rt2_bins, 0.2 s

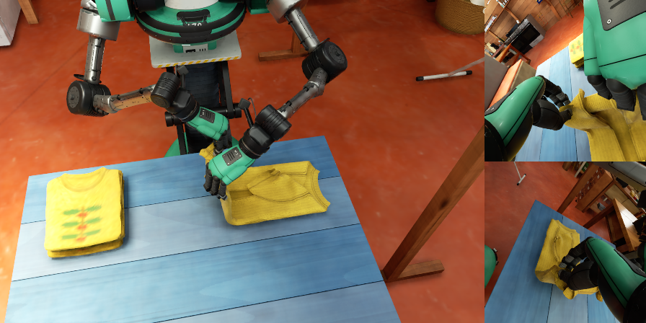R 408 9 162, -1 -1 -100, 25 97 -1, 0, tips 15 43 123, 20 57 125, 4 55 125, -13 51 122, -28 52 110. L 548 3 164, 3 -10 -99, -26 96 -11, 2, tips 16 -41 122, 20 -59 125, 4 -58 125, -13 -52 122, -27 -55 109. Base. Camera 1113 -51 988, -60 11 -79, 18 98 1

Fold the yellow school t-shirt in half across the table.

0 128 140 134 126 128 128 255 128 128 128 128 128 128 128 128 128 128 128 128 128 128 128 128 141 135 126 128 128 255 128 128 128 128 128 128 128 128 128 128 128 128 128 128 128 128 128 128
